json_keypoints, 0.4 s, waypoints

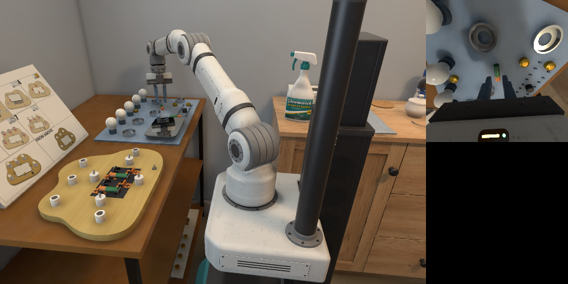R 476 -503 828, -10 27 -96, -92 -38 -1, 24. Base. Camera 78 702 1261, 12 -88 -46, -99 -13 0
{"arm": {"points": [487.9, -534.8, 943.2, 496.3, -494.2, 828.6, 456.1, -510.9, 828.0]}, "base": [0.0, 0.0, 0.000]}

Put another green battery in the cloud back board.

{"arm": {"points": [487.1, -535.4, 921.2, 495.6, -495.0, 806.4, 455.4, -511.7, 805.8]}}
